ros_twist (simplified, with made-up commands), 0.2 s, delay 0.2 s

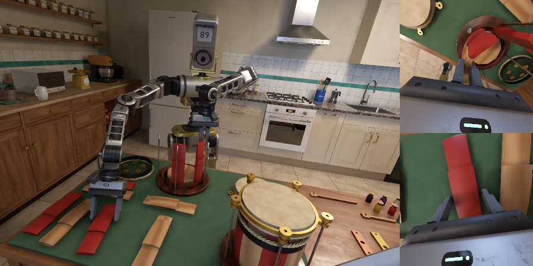R 609 -513 25, 44 -15 -88, -32 -95 0, 69. L 447 -117 213, 0 0 -100, -21 -98 0, 12. Base. Camera 1233 -433 572, -87 33 -36, 32 94 8

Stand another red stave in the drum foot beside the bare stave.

right_twist: {linear: {x: 0.000, y: 0.000, z: 0.000}, angular: {x: 0.00, y: 0.00, z: 0.00}}
right_gripper: {position: 0.069}
left_twist: {linear: {x: 0.000, y: 0.000, z: 0.000}, angular: {x: 0.00, y: 0.00, z: 0.00}}
left_gripper: {position: 0.001}
cmd_vel: {linear: {x: 0.000, y: 0.000}, angular: {z: 0.00}}
